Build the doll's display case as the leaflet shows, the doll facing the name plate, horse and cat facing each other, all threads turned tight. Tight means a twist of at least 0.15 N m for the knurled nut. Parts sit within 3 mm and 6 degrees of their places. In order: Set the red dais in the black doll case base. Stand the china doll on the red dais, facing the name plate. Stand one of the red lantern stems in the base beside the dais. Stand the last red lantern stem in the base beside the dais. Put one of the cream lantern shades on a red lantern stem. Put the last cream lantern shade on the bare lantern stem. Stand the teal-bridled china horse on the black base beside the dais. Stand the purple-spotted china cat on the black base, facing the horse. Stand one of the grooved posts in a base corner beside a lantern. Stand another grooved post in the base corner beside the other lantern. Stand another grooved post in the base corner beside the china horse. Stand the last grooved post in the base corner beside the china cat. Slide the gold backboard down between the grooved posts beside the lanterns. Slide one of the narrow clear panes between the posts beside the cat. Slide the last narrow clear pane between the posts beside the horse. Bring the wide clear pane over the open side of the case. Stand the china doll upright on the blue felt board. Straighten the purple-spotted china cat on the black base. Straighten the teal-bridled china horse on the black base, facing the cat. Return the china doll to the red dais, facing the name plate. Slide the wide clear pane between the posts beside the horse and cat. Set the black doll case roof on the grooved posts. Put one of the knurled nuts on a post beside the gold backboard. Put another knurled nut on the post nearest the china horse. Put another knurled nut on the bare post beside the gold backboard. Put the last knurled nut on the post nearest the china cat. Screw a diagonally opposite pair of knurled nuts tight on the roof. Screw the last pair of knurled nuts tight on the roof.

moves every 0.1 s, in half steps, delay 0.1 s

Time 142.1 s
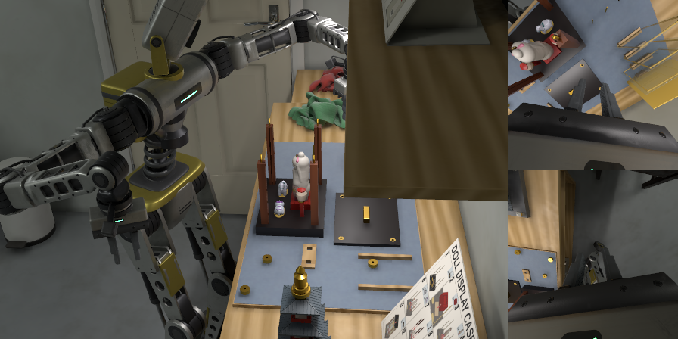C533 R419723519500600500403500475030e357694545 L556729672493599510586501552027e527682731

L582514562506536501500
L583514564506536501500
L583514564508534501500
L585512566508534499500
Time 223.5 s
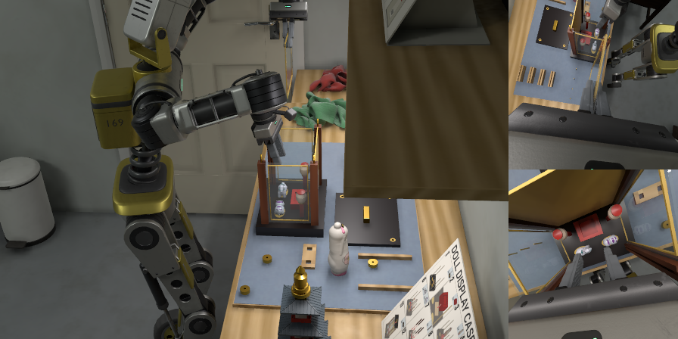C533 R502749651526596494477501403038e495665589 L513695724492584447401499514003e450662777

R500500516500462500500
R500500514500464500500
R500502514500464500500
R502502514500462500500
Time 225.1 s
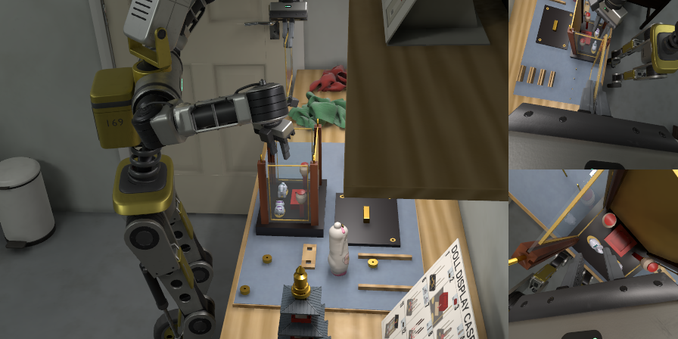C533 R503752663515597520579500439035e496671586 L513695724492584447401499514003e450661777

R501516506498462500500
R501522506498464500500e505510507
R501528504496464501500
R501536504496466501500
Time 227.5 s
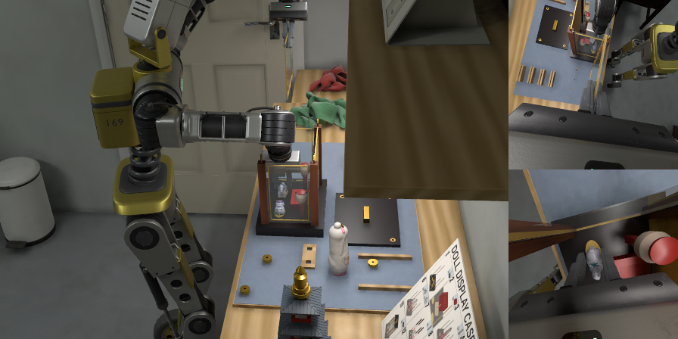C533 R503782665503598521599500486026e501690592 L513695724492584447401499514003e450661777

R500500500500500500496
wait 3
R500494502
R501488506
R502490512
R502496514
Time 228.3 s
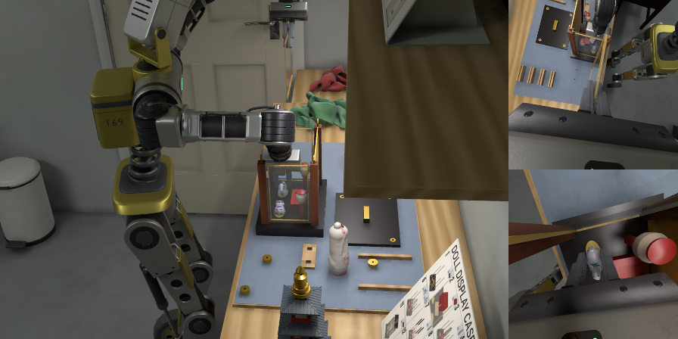C533 R504780665503598521599500486025e501690592 L513695724492584447401499514003e450661777

hold
R500500502
hold
hold
R500506500
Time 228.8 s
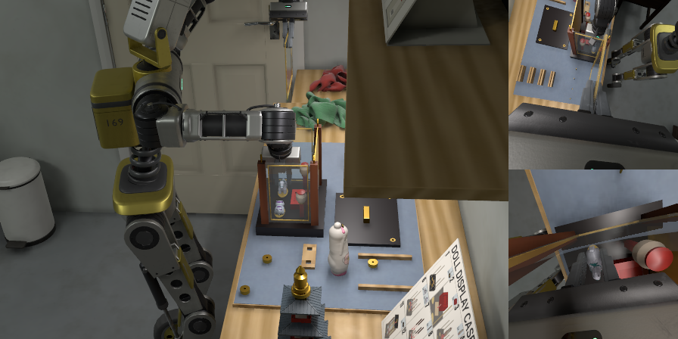C533 R504780667503598521599500486025e501690593 L513695724492584447401499514003e450661777

R500512500
R500510500
hold
hold
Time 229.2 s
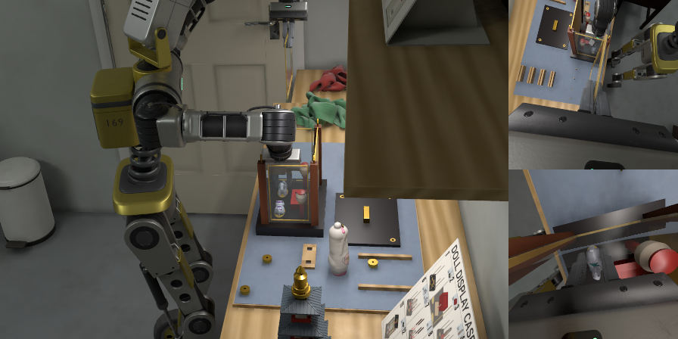C533 R504782667503598521599500486025e501691594 L513695724492584447401499514003e450661777

R500500500500500500510
hold
hold
hold
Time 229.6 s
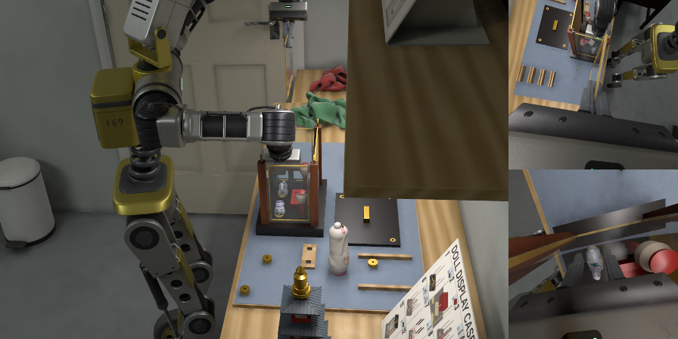C533 R504782667503598521599500486035e501691594 L513695724492584447401499514003e450661777

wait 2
R500466500e498472498
R500428500e497450488 Le498500500
R500404500500504500500e492440481
R502396498500510500500
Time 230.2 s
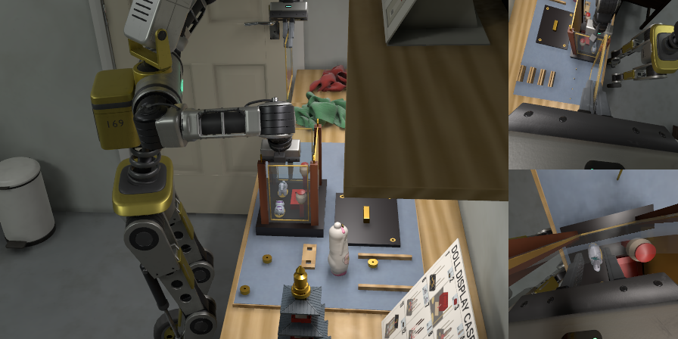C533 R504771667503598521599500486035e500685593 L513694724492584447401500514003e450662776

R505398489500520500500
R508402485500530500500
R511416478500534500500
R513432476500536500500
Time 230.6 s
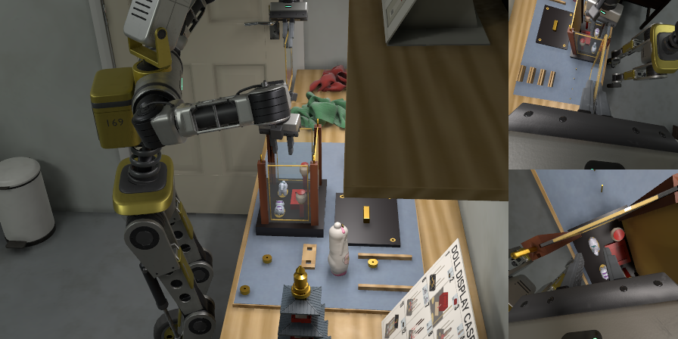C533 R505749665507598520595500469035e497672587 L513695724492584447401499514003e450661777

R513446474500538502500e479464476
R515456474500538502500e479466478
R515462472500538500500
R514468470500538500500
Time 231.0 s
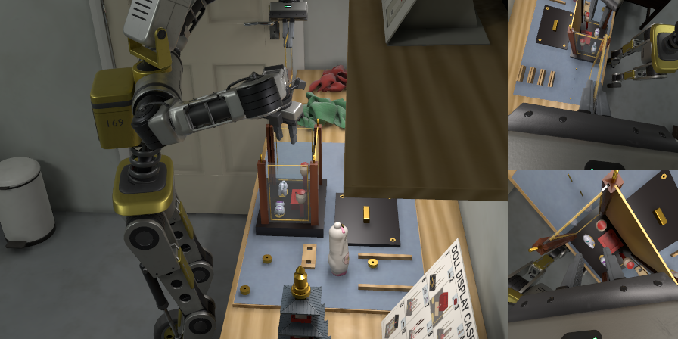C533 R508737659512598518582500443035e492664581 L513695724492584447401499514003e450662777

R514474470500536500500
R514476470500536500503
R514478470500538500500
R514482468500538498500
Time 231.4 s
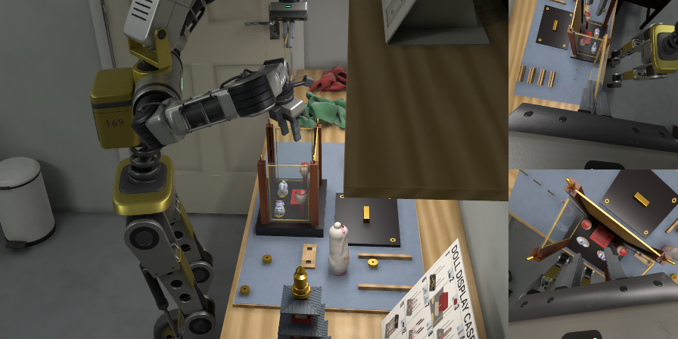C533 R512731652517598514562501422038e488660576 L513695724492584447401499514003e450662777

R516484468500538498500
R516484468500538500503e487484490
R514486470500536500500e487484490
R514488468500536500500e487488490
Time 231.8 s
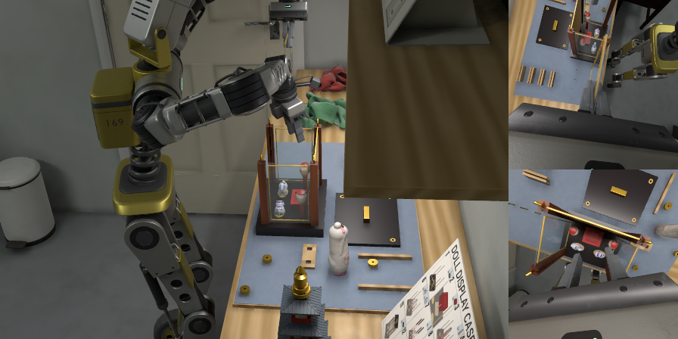C533 R515727645521597508537500407041e485657573 L513695724492584447401499514003e450661777

R514490468500538500500
R514490468500538500504
R514490468500538500500
R514492466500538500500
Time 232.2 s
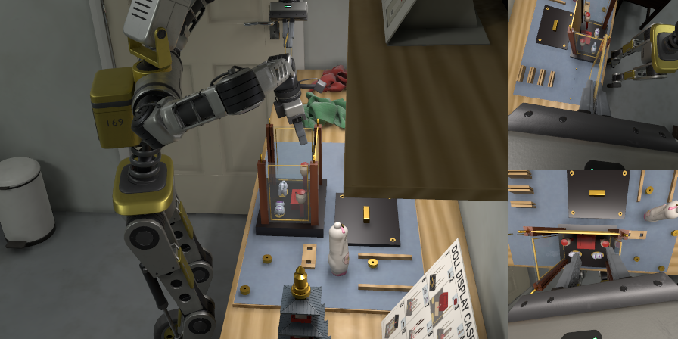C533 R518725637522597502505501400045e482655570 L513695724492584447401499514003e450661777

R514492466500536500500
R514492466498536500504
R514492466500538498500
R514492466500538498500e489490495
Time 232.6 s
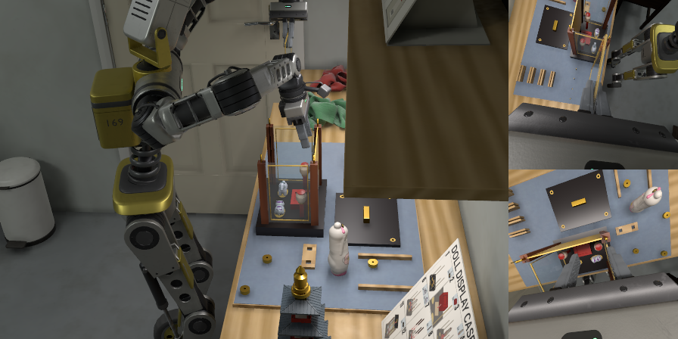C533 R521723630522597496480500402049e481654569 L513695724492584447401499514003e450661777

R512494466500538500500
R512494468500536500505
R512494466498536500500
R512496468498534500500
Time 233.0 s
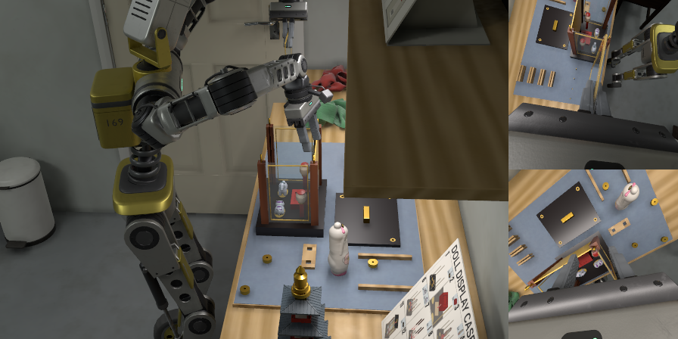C533 R524722623520597490453501412054e479653567 L513695724492584447401499514003e450661777

R508498481500522500500
hold
hold
hold
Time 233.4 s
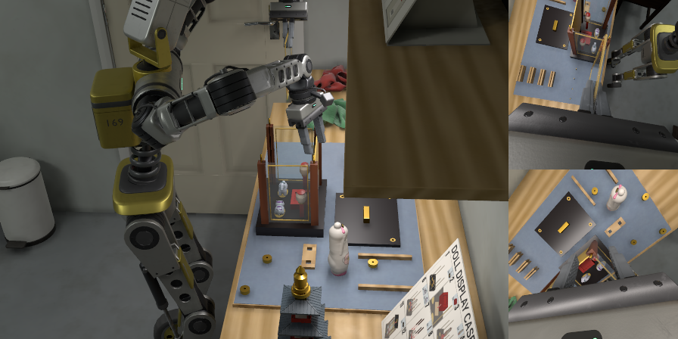C533 R525721619519597487441500419054e478653566 L513695724492584447401499514003e450661777

R504500485500516500503
R509500473500532500505
R510500467500538500500
R510500467500538500503
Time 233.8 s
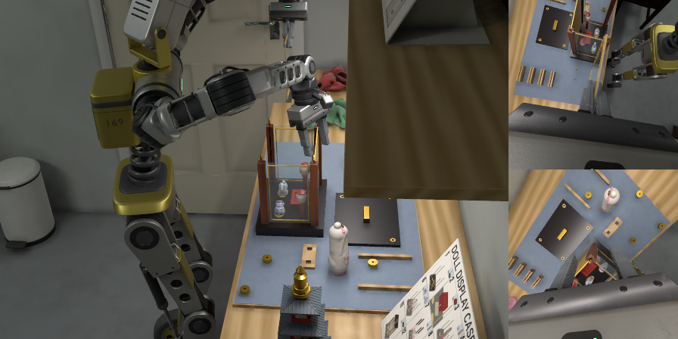C533 R526721616516597484429500429059e478653566 L513695724492584447401499514003e450661777

R510502467498538500500
R508506469498538500500e503512494
R508508469500536500500e503516492
R508508469500536498505e503516490
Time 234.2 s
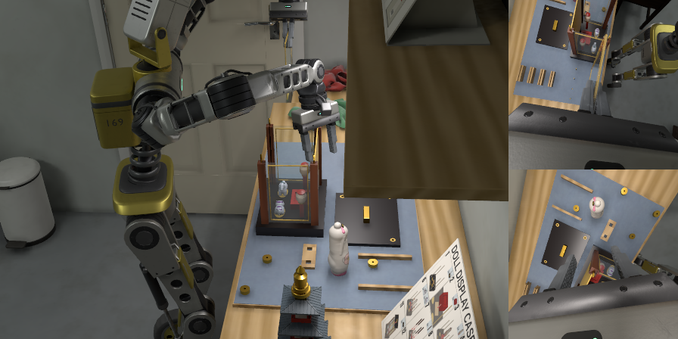C533 R528722608511597479412500453062e478655565 L513695724492584447401499514003e450661777

R506508469498538500500e503514492
R508510469498538500500e503512494
R506510471500538500500e505522489
R506512471500536500503e504524487
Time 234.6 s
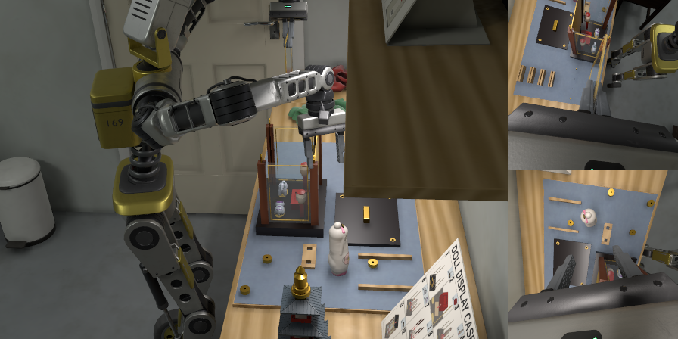C533 R530724601504597476402500481067e479658563 L513695724492584447401499514003e450661777

R506512471500536500500
R507512473498538500500
R505514473498538500500
R505516475500536500500
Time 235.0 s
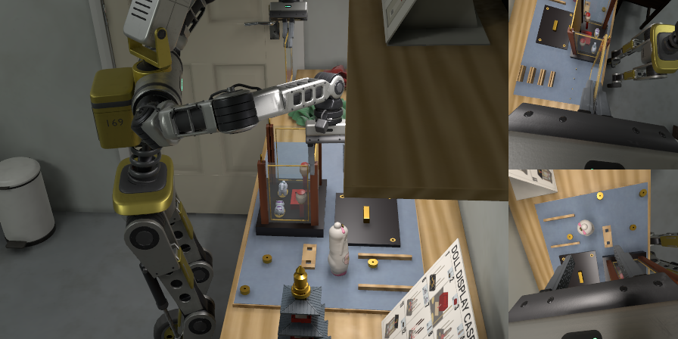C533 R532727595497597476400500510070e480662561 L513695724492584447401499514003e450661777

R505516475500536498500
R505516475500538498500
R505518477500538500500e505524491
R503518477498538502500
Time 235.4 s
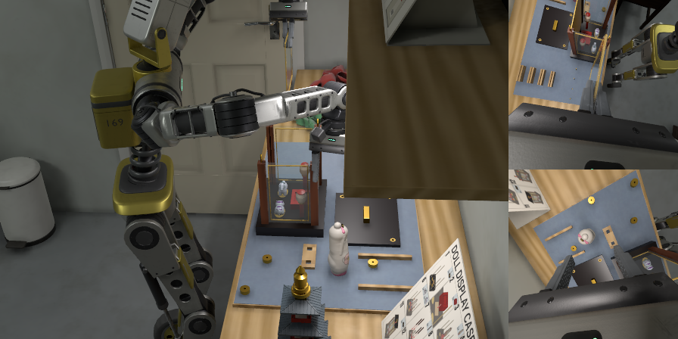C533 R533731590491597478407500538070e480664560 L513695724492584447401499514003e450661777

R503520479498536500500
R504520481500536500500
R504520481500538500500
R504522483500538500500
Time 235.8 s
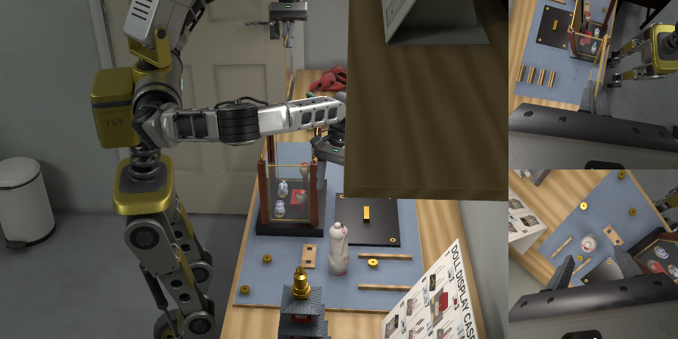C533 R533735585484597481422500563070e481668559 L513695724492584447401499514003e450661777

R502524486500538500500
R502526486500536500500
R500528488500536500500
R501528492500538500500e503522496
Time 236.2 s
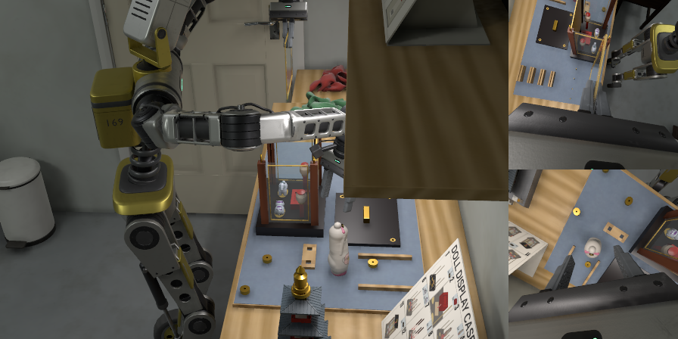C533 R534741582479597486443500582070e482671559 L513695724492584447401499514003e450661777

R501528494500536500500e503524496
R501528496498534500500e504522498
R502524498500528500500e504514499
R500520500500520500500e502508500
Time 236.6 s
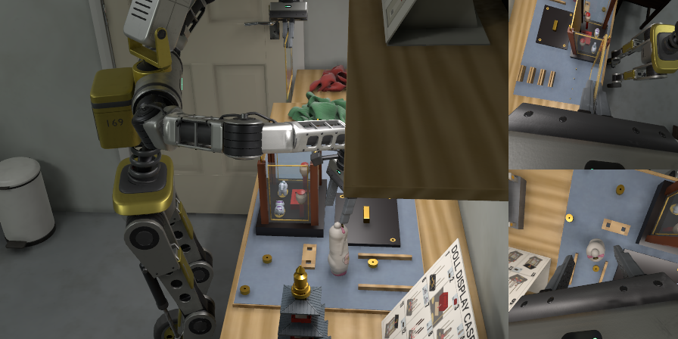C533 R534747581475597492470500595070e483677558 L513695724492584447401499514003e450661777

R498512500500512500500
hold
hold
R502520502
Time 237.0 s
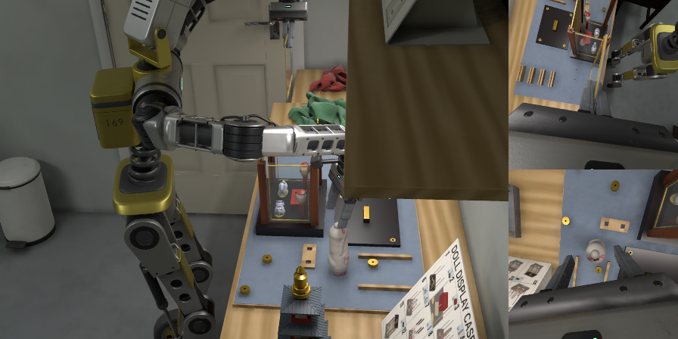C533 R534749581475597494475500597070e483678558 L513695724492584447401499514003e450661777

R502542502500500500500
R500550500
R500548500
R500548500
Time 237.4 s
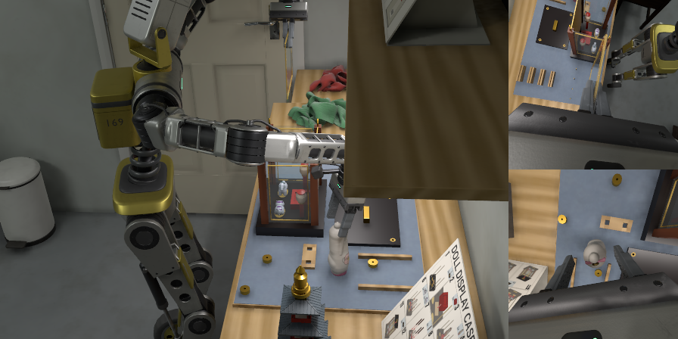C533 R534759581475597494475500597070e485682559 L513695724492584447401499514003e450661777

R500548500
R500546500
R500540500
R500524500
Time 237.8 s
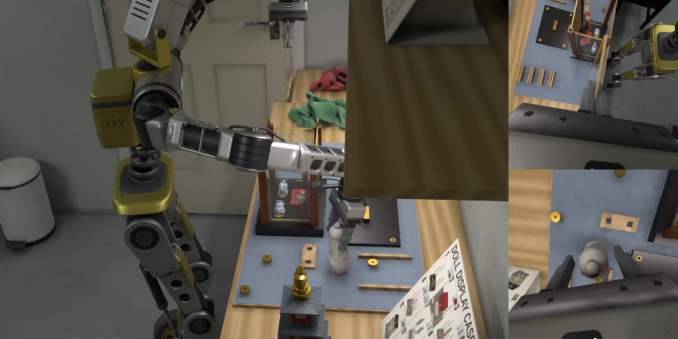C533 R534768581475597494475500597070e486686560 L513695724492584447401499514003e450661777

hold
hold
R500500500500500500495
R500500500
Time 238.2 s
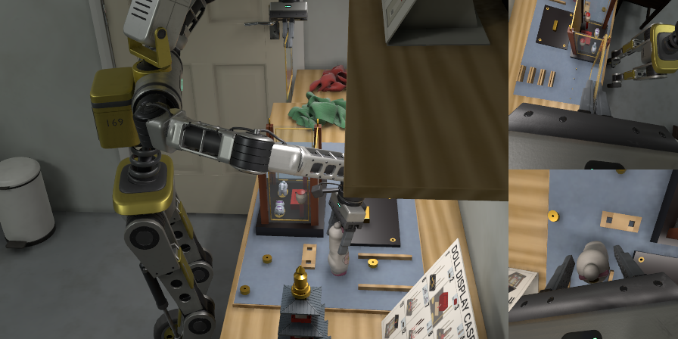C533 R534770581475597494475500597065e487687561 L513695724492584447401499514003e450661777

R500500500500500500495
hold
R500500500500500500495
hold
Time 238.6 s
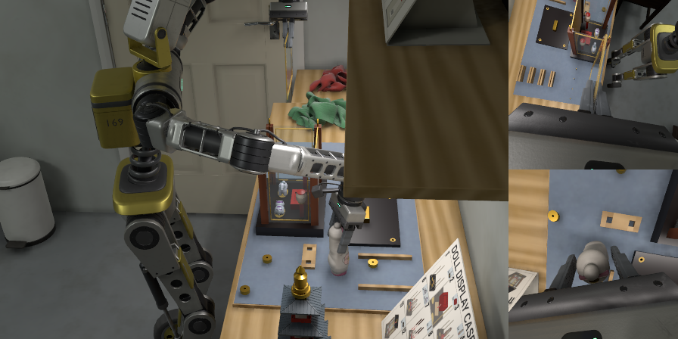C533 R534770581475597494475500597055e487687561 L513695724492584447401499514003e450661777

R500500500500500500495
hold
R500500500500500500495
hold
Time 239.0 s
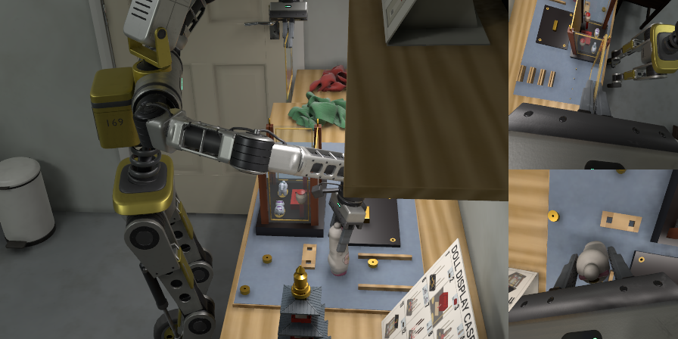C533 R534770581475597494475500597047e487687561 L513695724492584447401499514003e450661777

R500500500500500500495
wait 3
R500464500500498500500
R500428500500494500500
R498408498500482500500
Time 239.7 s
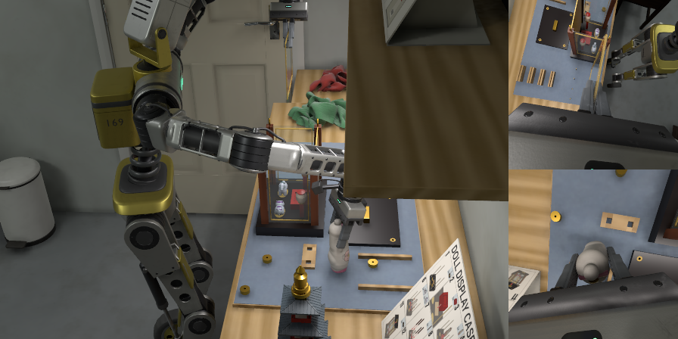C533 R535765581475597493474500597047e486686560 L513695724492584447401499514003e450661777

R496406497500468500500
R494412497500464500500e483454492
R492422497500462500500
R490430497500462500500
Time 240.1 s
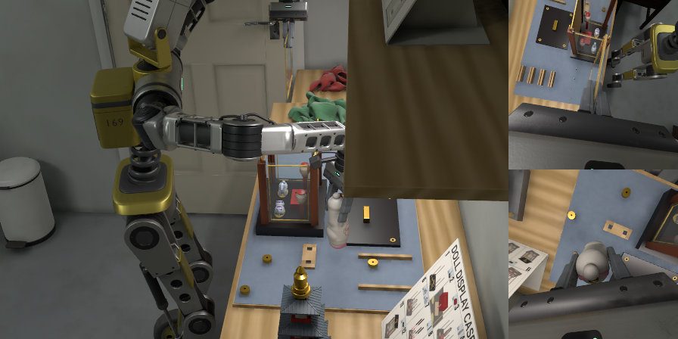C533 R533745580478597488452500588047e482677557 L513695724492584447401499514003e450661777

R490436499502464500500
R488444502502464500500
R487448506502462498500
R483452508500462498500
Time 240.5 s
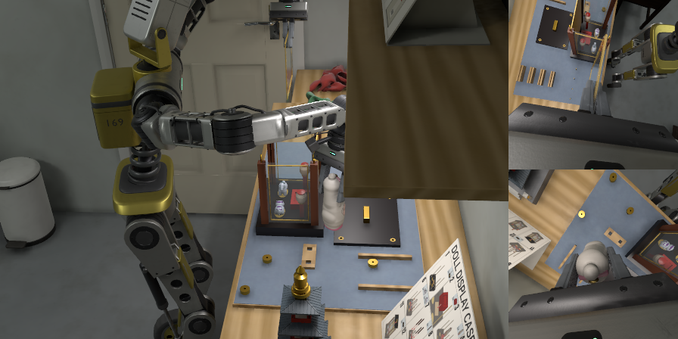C533 R531732580483597483429500570047e478671555 L513695724492584447401499514003e450661777

R481458512500464500500
R482462516502464500500
R480464521502464500500
R479466527502464500500
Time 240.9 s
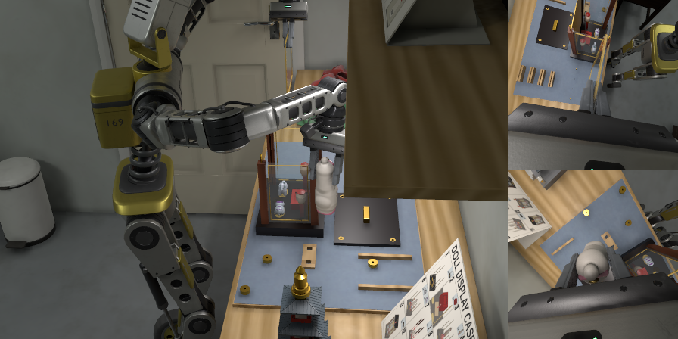C533 R527722583489597480412500547047e474668553 L513695724492584447401499514003e450661777

R478468533502464500500
R477470539502464500500e492480503
R477470545502462500500
R476472551502462500500
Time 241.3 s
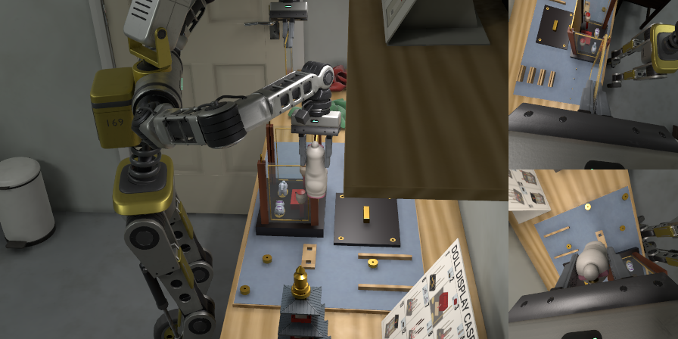C533 R522716591496598479402500520047e473665553 L513695724492584447401499514003e450661777

R477474557502464500500
R476476564502464500500
R476478568502464502500
R477480569502464502500
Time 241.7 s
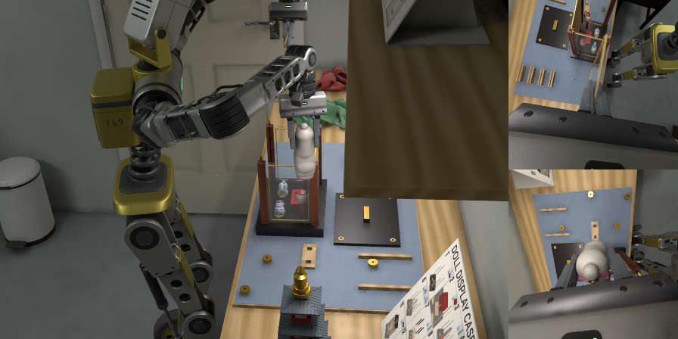C533 R517710604502598479400500492047e474661556 L513695724492584447401499514003e450661777

R477482573502462500500e517474536
R477486575502462500500e517474540
R479490575502464500500e522482544
R483496575500464502500e524486547
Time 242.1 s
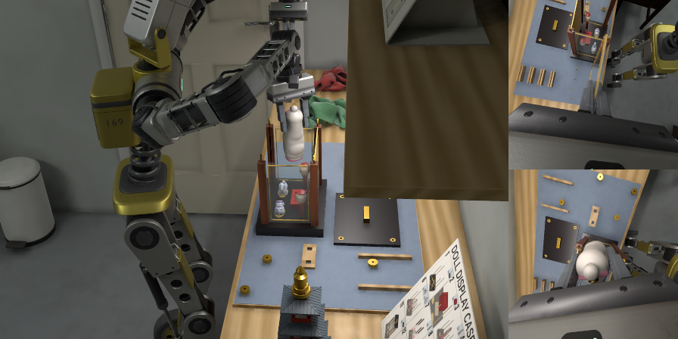C533 R512706621507598482407500463047e478656564 L513695724492584447401499514003e450661777

R485500574500462500500e524486549
R487506570500462500500e522490548
R490512566500464500500
R497520559500464500500
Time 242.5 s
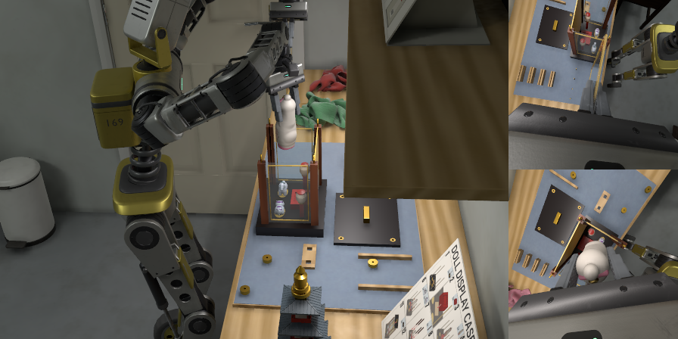C533 R508708639512598484423500436047e484653577 L513695724492584447401499514003e450661777

R503528552500464498500
R507540543500464498500
R512550533500462498500
R519562522498462496500
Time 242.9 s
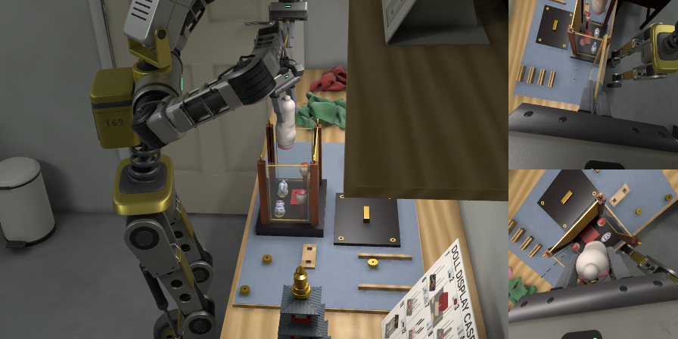C533 R509715648517598488442500419047e489655583 L513695724492584447401499514003e450661777

R522572513498464496500
R525582505499464496500e518538500
R528588498499464496500e515542494
R526596495499464496500e515548490
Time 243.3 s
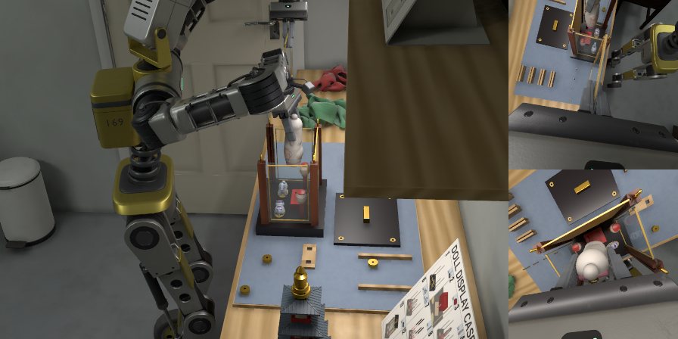C533 R516735650523597493470500405047e494666584 L513695724492584447401499514003e450661777

R521600493499466496500
R511588495500478498500
R504570498500492500500
R500538500
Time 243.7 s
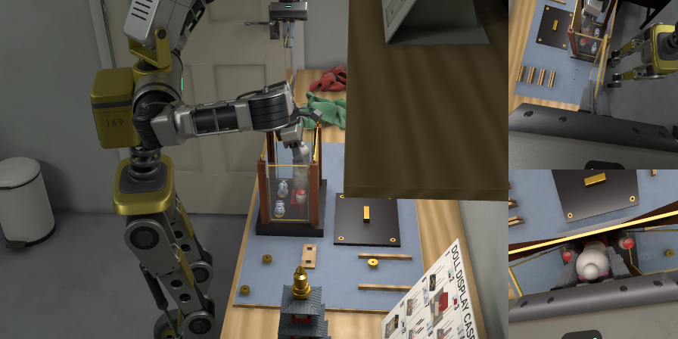C533 R519753649526597497487500401047e496674584 L513695724492584447401499514003e450661777

R498510500
hold
hold
R500512500
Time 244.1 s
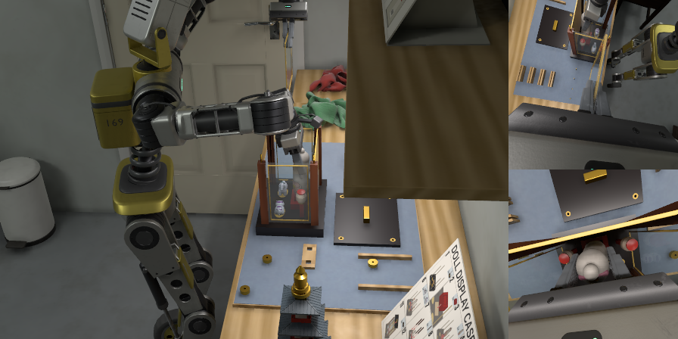C533 R518756649526597497487500401047e497677584 L513695724492584447401499514003e450661777

R500522498
R500516498
hold
hold
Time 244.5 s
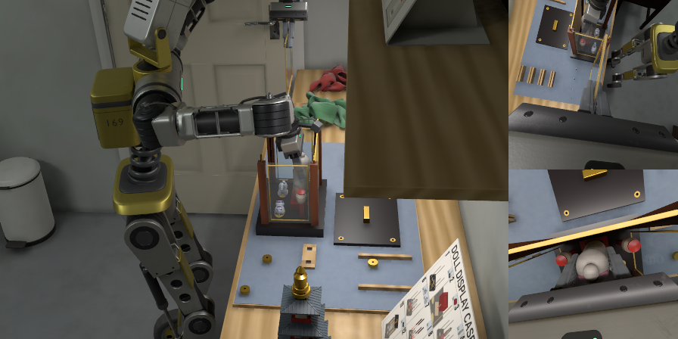C533 R519759649526597497487500401047e498679584 L513695724492584447401499514003e450661777

R500500500500500500510
hold
hold
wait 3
R500500500500500500540
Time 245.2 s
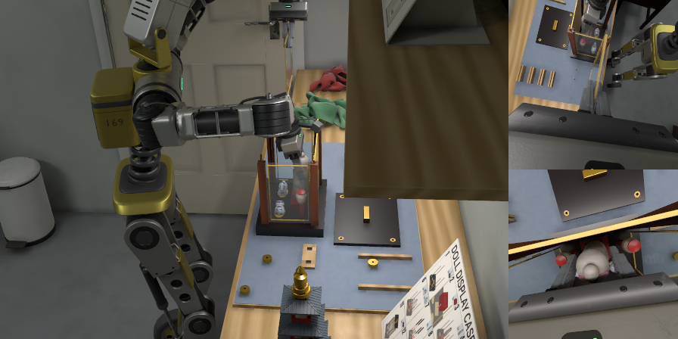C533 R519759649526597497487500401057e498679584 L513695724492584447401499514003e450661777

R500500500500500500540
R500500500500500500518
hold
hold
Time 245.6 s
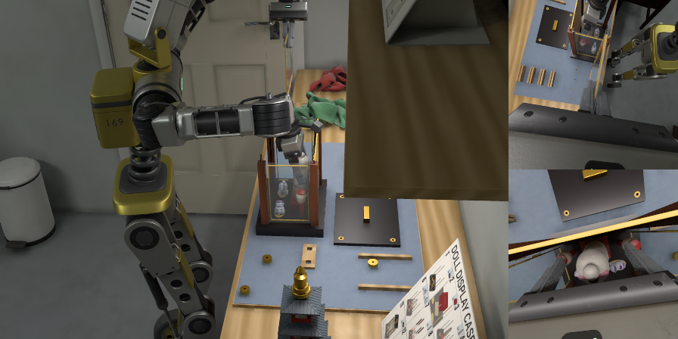C533 R519759649526597497487500401105e498679584 L513695724492584447401499514003e450661777

hold
R501500494502500498500
R502500486505498495500
R501498480507498493500
R501498480507498493500
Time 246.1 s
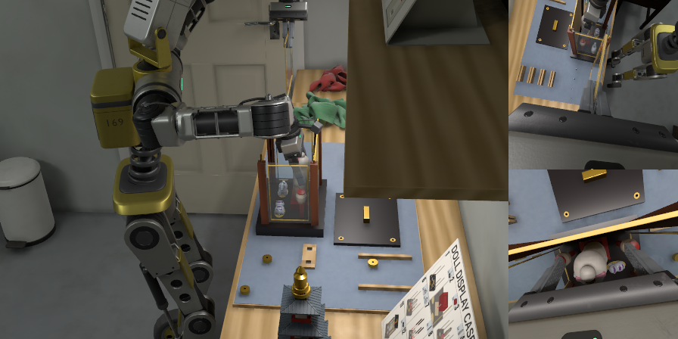C533 R519759647528596499488503401105e496679580 L513695724492584447401499514003e450661777

R500500486505498493500
R499504494
R500506498
R500508500
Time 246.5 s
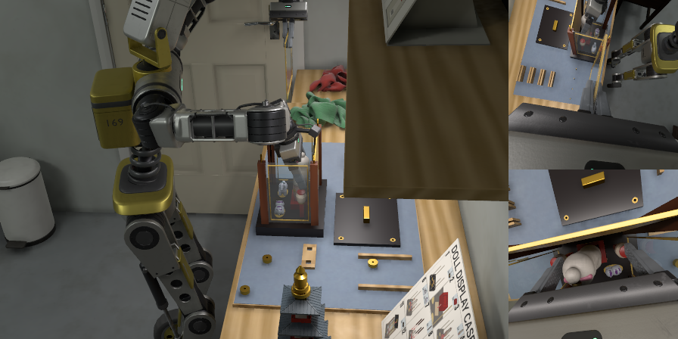C533 R519759645532595503489507401105e495679577 L513695724492584447401499514003e450661777

R500506500
R500504500
hold
hold
